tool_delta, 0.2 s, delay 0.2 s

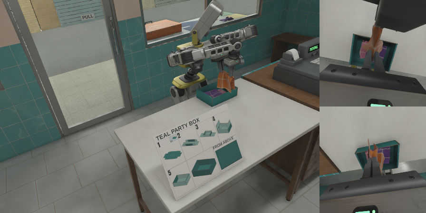R 397 675 1375, -4 99 12, -86 3 -51, 2. L 355 674 1449, 17 96 -23, -86 3 -50, 9. Base. Camera 1732, -6 54 84, 99 10 0

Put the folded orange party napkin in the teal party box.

R447484507504500500498 L448484486504499501497 B500500500
